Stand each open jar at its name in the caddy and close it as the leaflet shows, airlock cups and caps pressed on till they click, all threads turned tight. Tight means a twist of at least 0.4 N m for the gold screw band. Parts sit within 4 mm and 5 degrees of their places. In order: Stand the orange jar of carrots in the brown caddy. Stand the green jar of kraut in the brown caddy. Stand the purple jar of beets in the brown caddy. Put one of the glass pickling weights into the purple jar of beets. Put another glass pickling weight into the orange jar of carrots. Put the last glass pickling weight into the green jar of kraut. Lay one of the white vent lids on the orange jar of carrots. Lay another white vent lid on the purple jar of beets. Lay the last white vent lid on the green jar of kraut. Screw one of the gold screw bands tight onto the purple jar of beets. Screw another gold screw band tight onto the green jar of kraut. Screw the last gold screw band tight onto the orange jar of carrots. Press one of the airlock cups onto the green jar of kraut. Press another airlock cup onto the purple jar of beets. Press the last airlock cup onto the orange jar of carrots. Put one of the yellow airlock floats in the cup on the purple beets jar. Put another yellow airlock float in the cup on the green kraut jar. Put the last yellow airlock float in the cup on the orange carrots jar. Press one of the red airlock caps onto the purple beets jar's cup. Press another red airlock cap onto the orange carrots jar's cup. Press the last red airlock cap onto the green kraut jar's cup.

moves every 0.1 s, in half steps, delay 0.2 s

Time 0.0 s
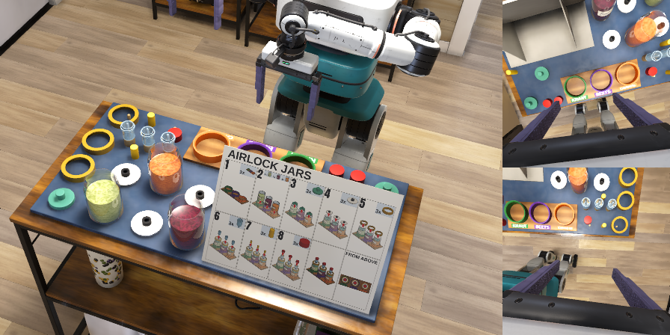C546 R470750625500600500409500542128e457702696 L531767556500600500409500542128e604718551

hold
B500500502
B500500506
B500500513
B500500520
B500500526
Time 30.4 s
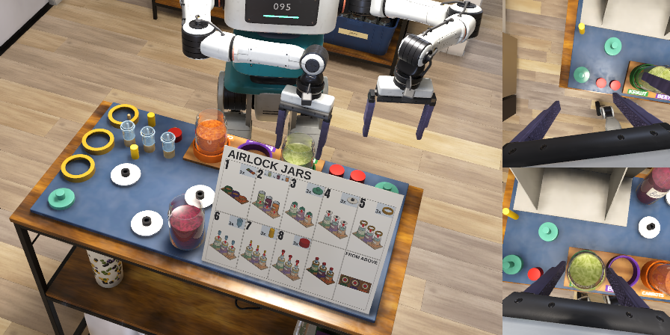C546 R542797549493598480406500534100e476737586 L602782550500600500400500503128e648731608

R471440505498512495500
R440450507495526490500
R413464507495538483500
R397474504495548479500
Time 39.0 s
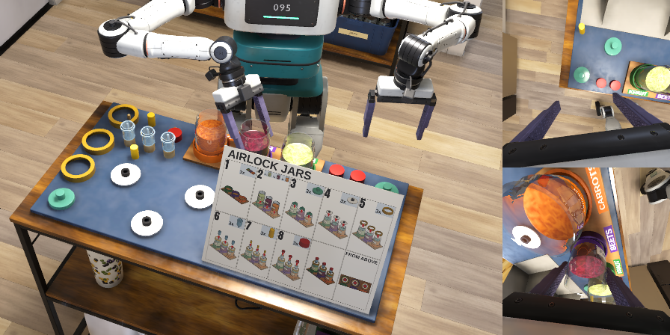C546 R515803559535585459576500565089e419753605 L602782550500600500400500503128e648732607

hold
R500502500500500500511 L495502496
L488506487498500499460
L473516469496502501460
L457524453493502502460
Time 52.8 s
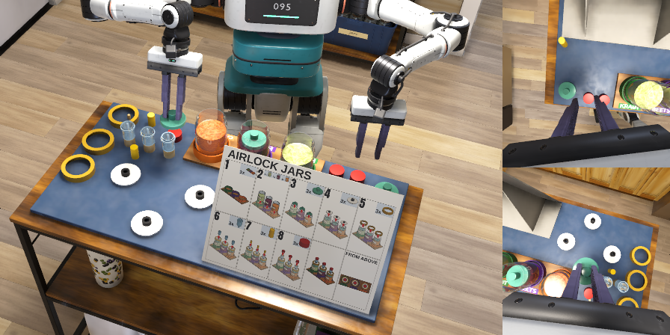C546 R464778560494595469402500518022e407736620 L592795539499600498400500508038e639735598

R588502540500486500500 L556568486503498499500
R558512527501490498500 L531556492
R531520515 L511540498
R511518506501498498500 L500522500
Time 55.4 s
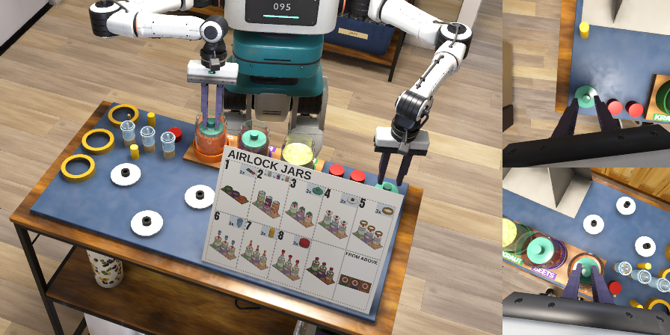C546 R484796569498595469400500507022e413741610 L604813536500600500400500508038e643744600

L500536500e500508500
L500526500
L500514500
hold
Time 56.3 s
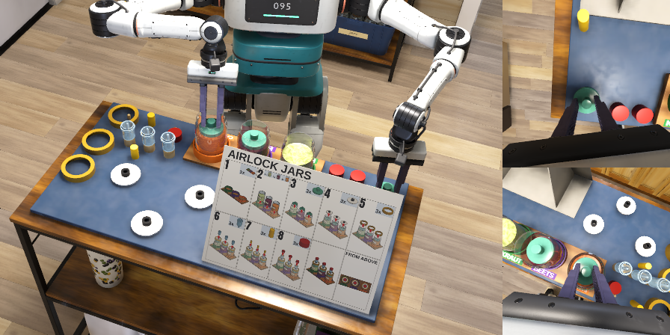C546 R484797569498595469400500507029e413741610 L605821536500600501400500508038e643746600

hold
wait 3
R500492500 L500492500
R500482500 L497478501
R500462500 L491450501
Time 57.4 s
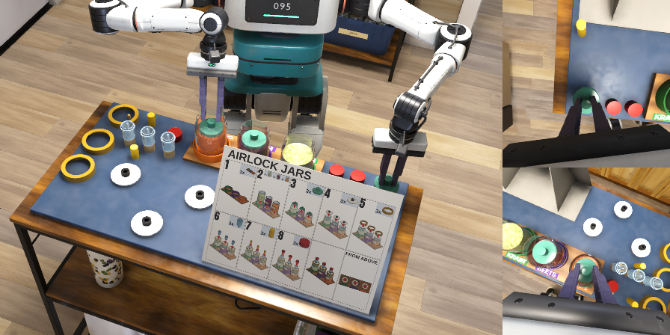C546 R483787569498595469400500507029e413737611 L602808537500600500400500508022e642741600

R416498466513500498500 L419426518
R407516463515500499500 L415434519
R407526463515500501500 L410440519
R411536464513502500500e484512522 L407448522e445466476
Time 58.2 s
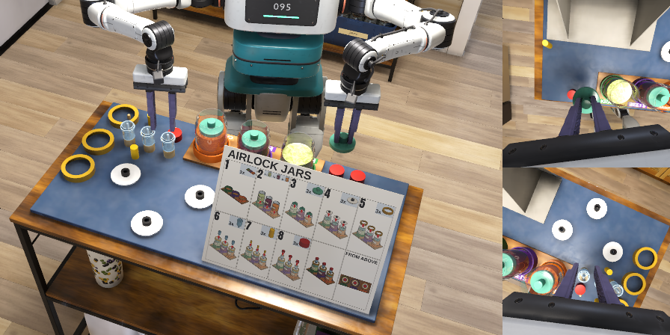C546 R450789556500599487400501508038e405741621 L567781545500600500400500508022e624727591

R426560470510500501500 L415506519
R439564474506500500500 L447524513
R454564480504500501500 L479530505
R475552487503500503500 L497522503
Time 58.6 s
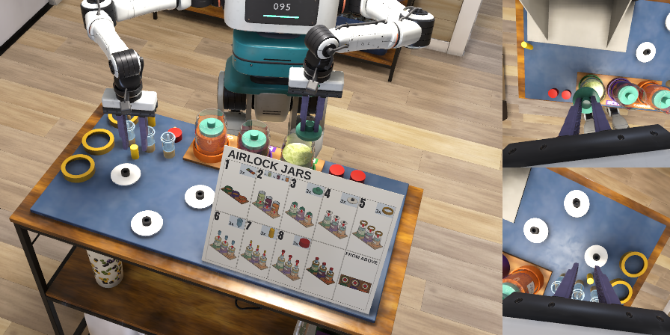C546 R432801549500600498400501507038e406745620 L546778549500600501400500508022e609725586

R491536495 L500510500
R498520499
R497508501 L500500500
R500502500
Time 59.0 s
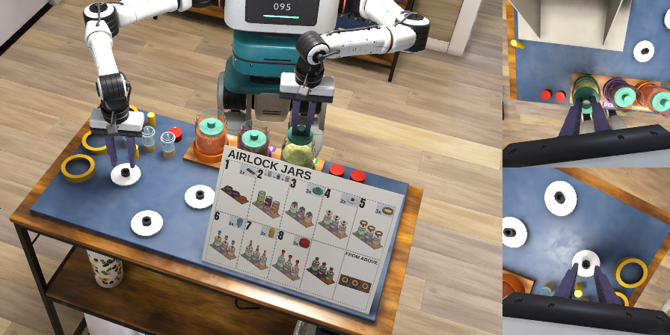C546 R426813546500600501400500507038e407749618 L543783550500600501400500508022e608727585

hold
hold
hold
L502506501
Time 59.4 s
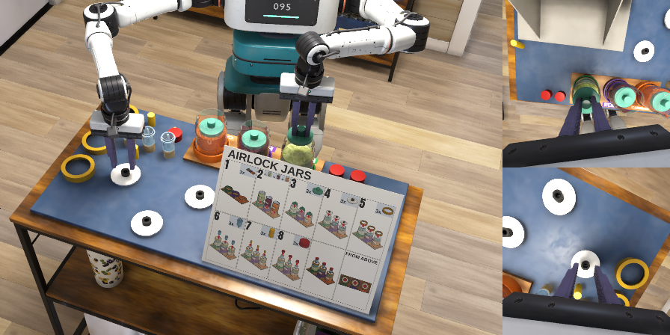C546 R426814546499600500400499507038e407749618 L543783550500600501400500508022e608727585

L503512499498500499500e502498501
L501518498
L500520500
L500524500
L500526500
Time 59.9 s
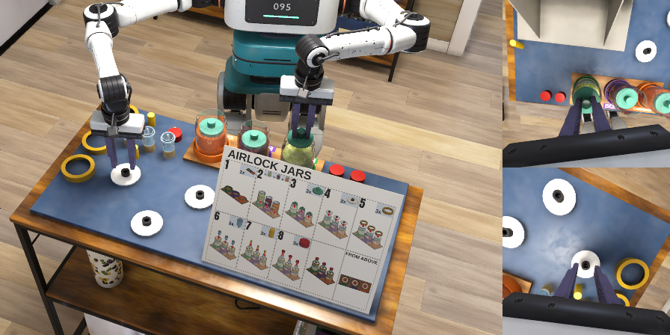C546 R426814546499600500400499507038e407749618 L543785550500600500400500508022e608727585

L500532500
L500536500
L500534500
L500526500
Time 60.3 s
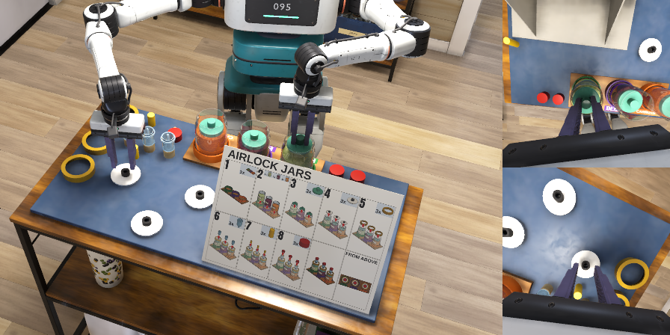C546 R426814546499600500400499507038e407749618 L543793550500600500400500508022e609732584

L502516501
L500506500
L500502500
hold
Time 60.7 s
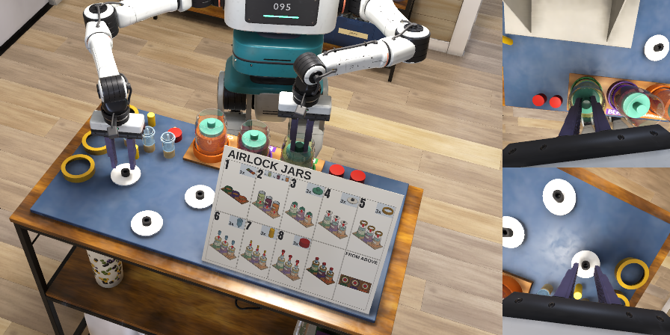C546 R426814546499600500400499507038e407749618 L543798550500600500400500508022e610734584

hold
R500504500 L500502500500500500510
R502510501 L500502500500500500507
R502522501499502497500
R502532501
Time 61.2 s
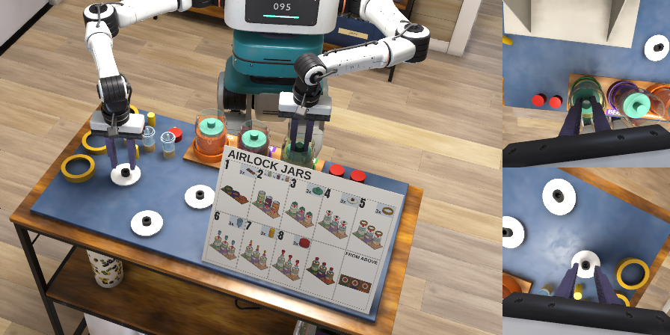C546 R426814546499600500400499507038e407749618 L543798550500600500400500508022e610734584

R500530500
R500520500
R500510500
R501504498
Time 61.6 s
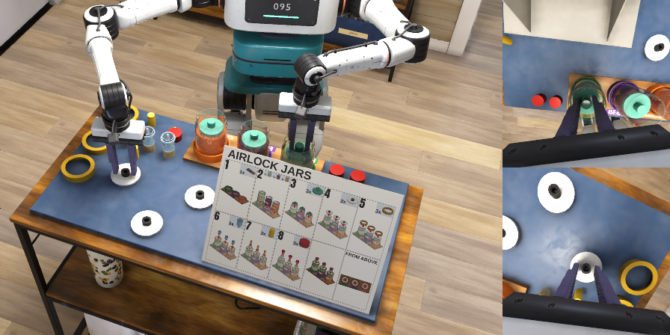C546 R426820546501600500400501508038e407751619 L543798550500600500400500508029e610734584

hold
R500500500
R500500500500500500474
hold
R500500500
hold
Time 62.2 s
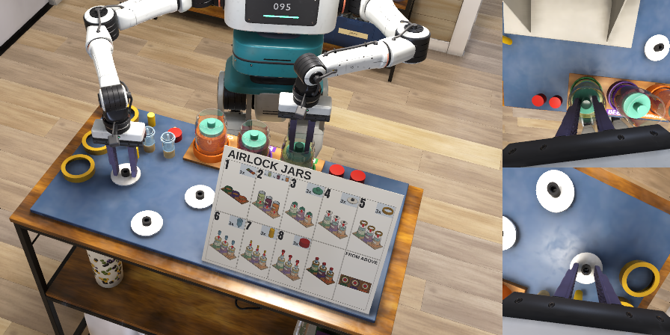C546 R426821546501600500400501508038e407752618 L543798550500600500400500508029e610734584

hold
hold
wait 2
R500492500 L500492500
R502478501 L500482500
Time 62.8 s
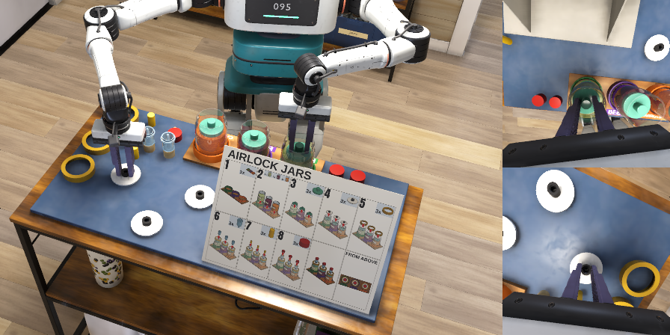C546 R426821546501600500400501508022e407752619 L543798550500600500400500508029e610734584

R508452503 L500462500
R518428509 L503444503e496468505
R536416517 L514442514e509464510
R553414523 L529452525
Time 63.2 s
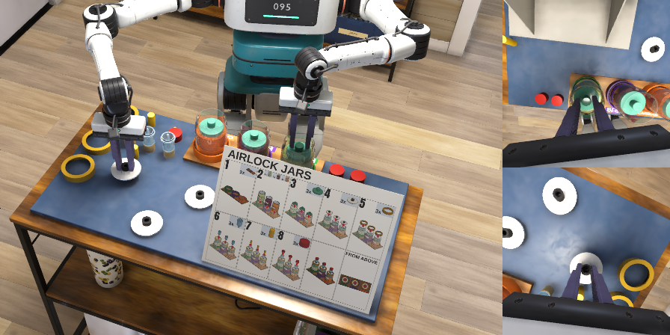C546 R428812546500600499400501508022e406748619 L543790550500600500400500508029e610730585

R567420528 L552466544
R576426531e507470492 L573480558
R581434535e510470489 L579490564
R585440536 L579496566
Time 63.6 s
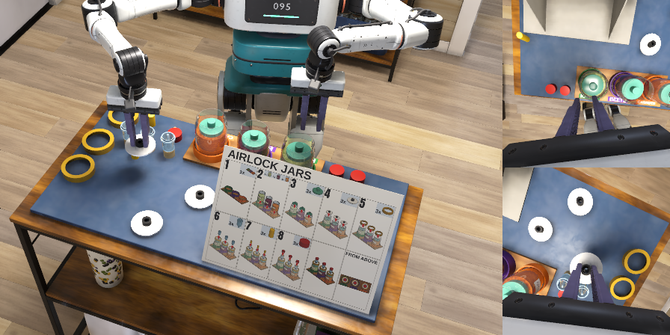C546 R442794552500600499400500508022e407742618 L554782559500600499400500508029e622726590

R589448538 L580502568
R592452539e522460480 L580508568
R594460540e527456478 L580514567
R594470540 L579518566
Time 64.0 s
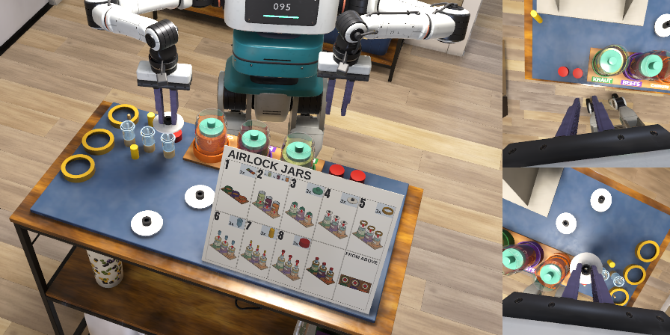C546 R459783560500600499400500508022e410738615 L569782572499600499400500508029e636728598

R592490539 L569526558
R582508533 L557534548
R550524520 L536534530
R520530509 L514530514
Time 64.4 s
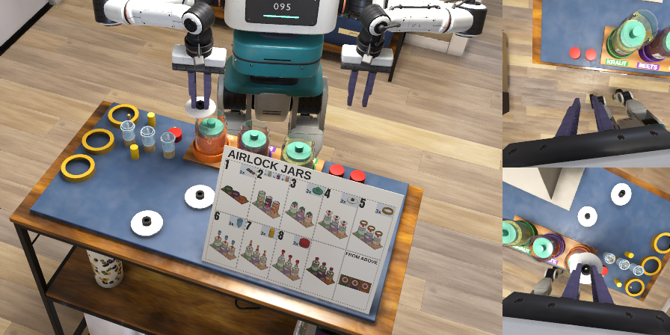C546 R479778569500600499400500508022e417731609 L585787585499600499400499508029e652733612

R504524501 L503520503
R498512499 L502508501501500498500
hold
R500500500 L500502500
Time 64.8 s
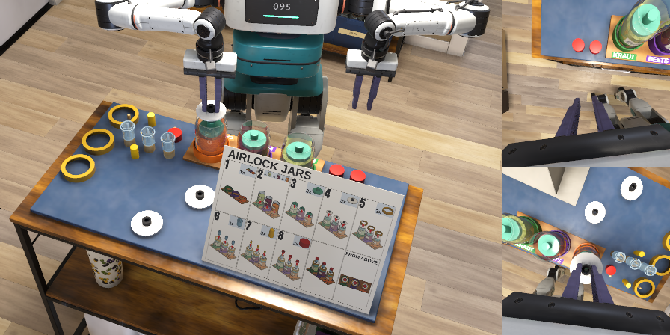C546 R484783571501600500400501508022e419733606 L589792588500600500400500508029e657736618

hold
hold
R502504501
R503510499
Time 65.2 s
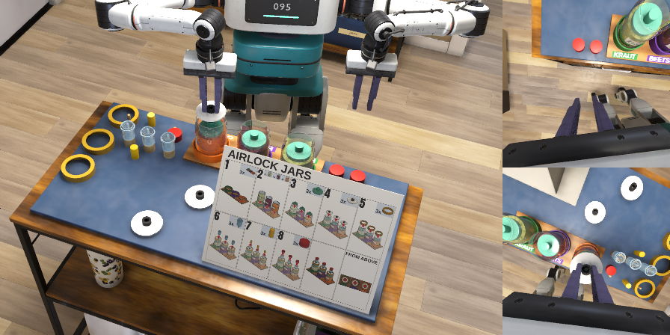C546 R484783571501600500400501508022e419733606 L589792588500600500400500508029e657737618

R501518498
R500522500
R500520500499500502500
R500514500
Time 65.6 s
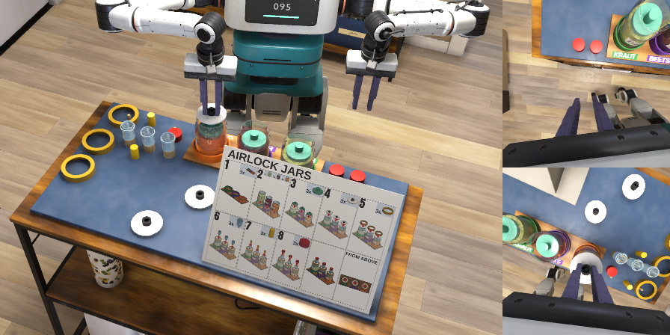C546 R484787571501600500400501508022e419735606 L589792588500600500400500508029e657737618

R500508500
R500504500
hold
R500502500
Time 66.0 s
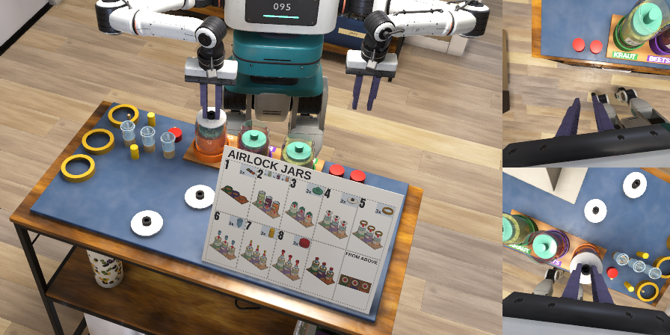C546 R484789571500600500400500508022e419735606 L589792588500600500400500508029e657737618

hold
hold
R500502500500500500510
hold
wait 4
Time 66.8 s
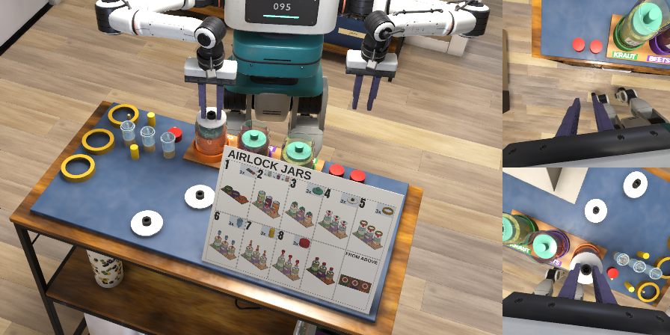C546 R484789571500600500400500508032e419736606 L589792588500600500400500508029e657737618

R500496500
R500488500
R499472497
R500452494e509472499
R498456476497500501506 Le499492502
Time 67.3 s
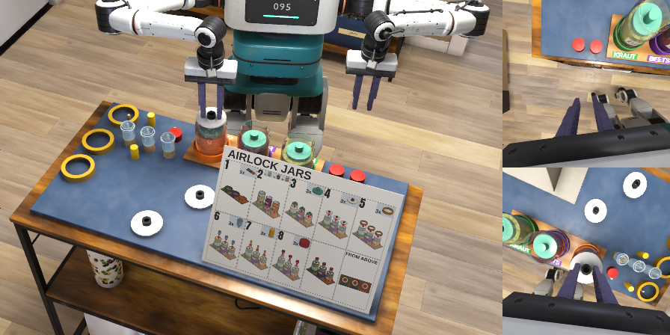C546 R484787571500600500400500508032e419734606 L589792588500600500400500508029e657737618

R493480449496500501500
R489510424491500501500
R487536411489498500500
R488552409489498500500
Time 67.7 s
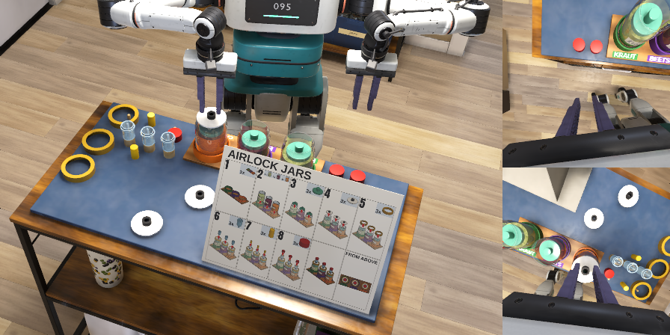C546 R483781562500600497400500508032e422732604 L589792588500600500400500508029e657735618

R486560412489500502500
R487566417489500502500
R488572419489500500500
R489574428489500500500
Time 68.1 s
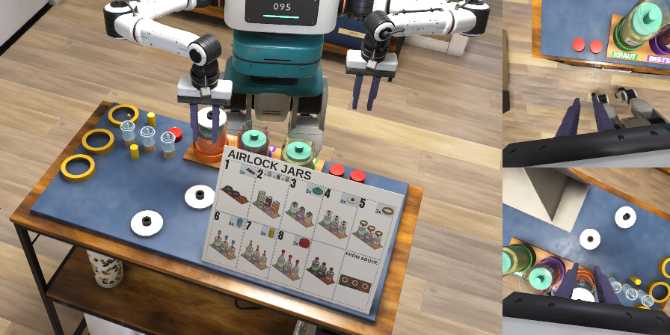C546 R480792543499600490400500507038e427738599 L589792588500600500400500508029e657736618

R492572440489500500500
R494562458
R497546478496500501500
R501530492
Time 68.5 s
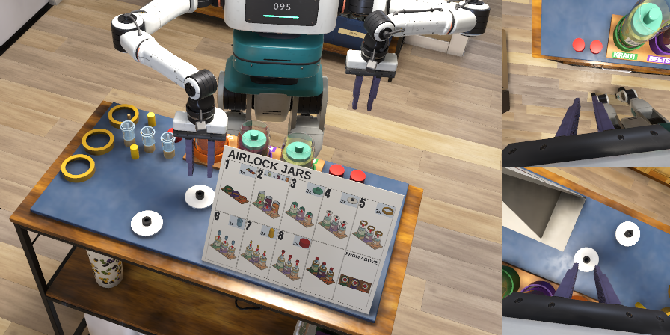C546 R478808529499599485400500508038e431745596 L589792588500600500400500508029e657736618

R501516498
hold
hold
hold
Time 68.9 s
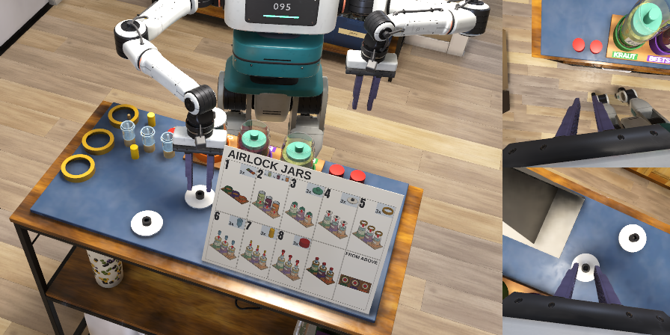C546 R478813527498599483400500508038e431747596 L589792588500600500400500508029e657736618

R499506502
R499512502
R499522502
R499532502498500499500
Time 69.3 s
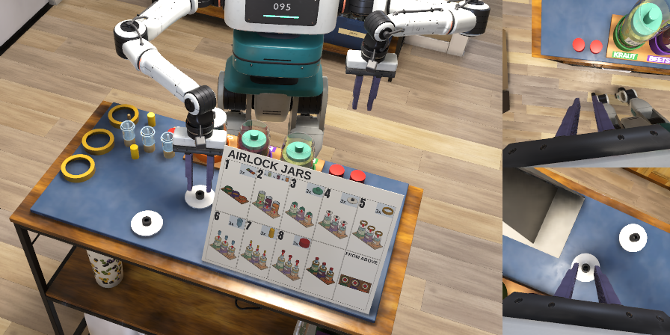C546 R478815527498599483400500508038e431747596 L589792588500600500400500508029e657736618

R500530500
R500520500
R502510501
R500504500
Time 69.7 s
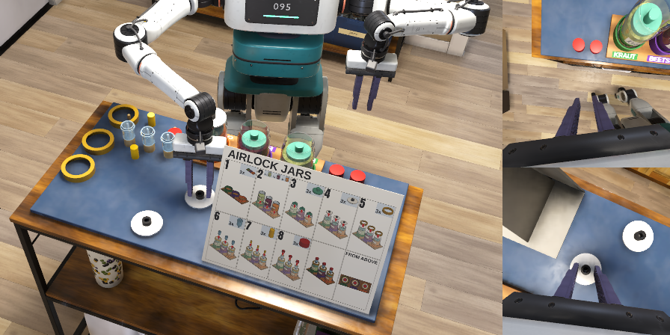C546 R478820527499598482400500508038e430750596 L589792588500600500400500508029e657736618

hold
R500500500500500500474
hold
hold
hold
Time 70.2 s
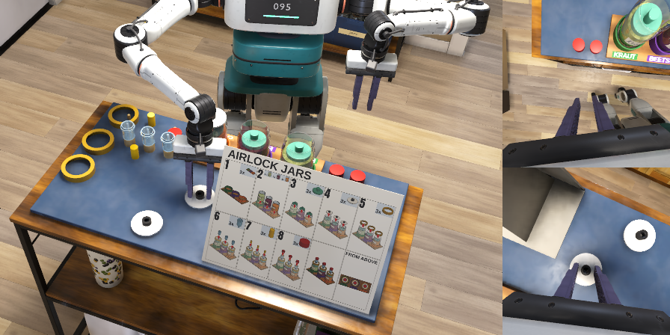C546 R478821527499598482400500508038e430750596 L589792588500600500400500508029e657736618

hold
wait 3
R500492500
R500482500
R501458503e498474499
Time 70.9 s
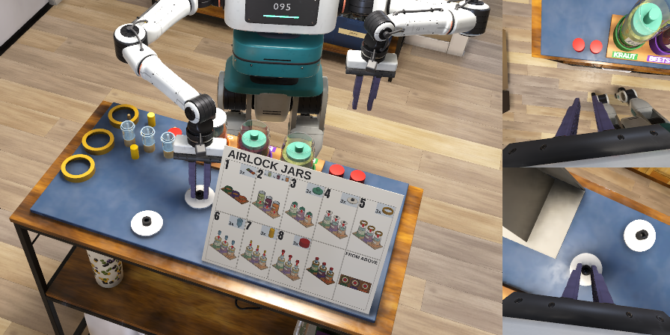C546 R478821527499598482400500508022e430750596 L589792588500600500400500508029e657736618

R504434506
R512416513
R522408521
R531408528
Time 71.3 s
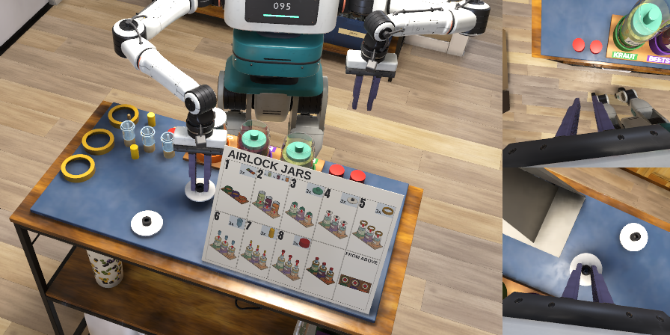C546 R478812527499598482400500507022e430745596 L589792588500600500400500508029e657735618

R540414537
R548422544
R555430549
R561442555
